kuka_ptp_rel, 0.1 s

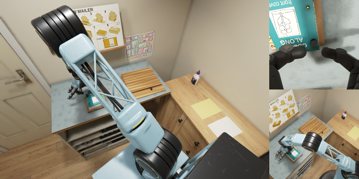R joints -13 45 -14 99 17 38 -73, 752 36 103, 1 0 -100, 47 89 1, 29, tips 0 -27 157, 30 121 160, 0 25 160, -30 124 157. Torso joints 618. Camera 1 154 906, 51 -41 -76, -63 -78 0

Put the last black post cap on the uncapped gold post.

PTP_REL {A1 -0.62, A2 -0.07, A3 -0.92, A4 0.19, A5 1.02, A6 0.15, A7 3.23}
GRIP(29.5)
